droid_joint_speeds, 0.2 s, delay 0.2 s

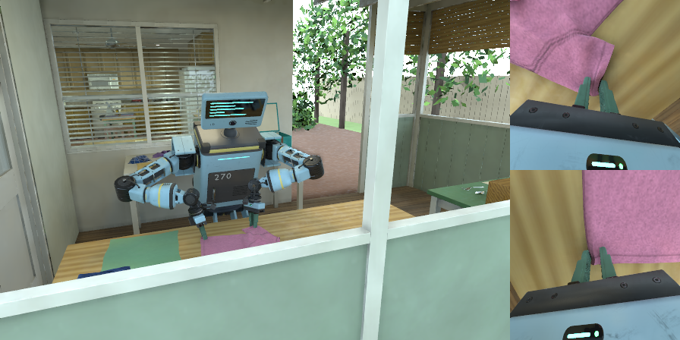R joints 83 65 -82 136 -115 72 160, 340 -213 816, 7 22 -97, 100 3 8, 18. L joints 111 22 -114 134 57 -73 53, 307 50 815, 15 -13 -98, -90 -42 -9, 18. Torso joints 415. Base. Camera 1818 -474 1547, -91 32 -26, 34 94 -2

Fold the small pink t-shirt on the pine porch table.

[-0.01, 0.00, 0.01, 0.00, -0.06, -0.02, 0.00, 0.97, 0.01, -0.04, -0.03, 0.01, -0.07, -0.10, 0.05, 0.98, 0.000, 0.000, 0.000, 0.00]
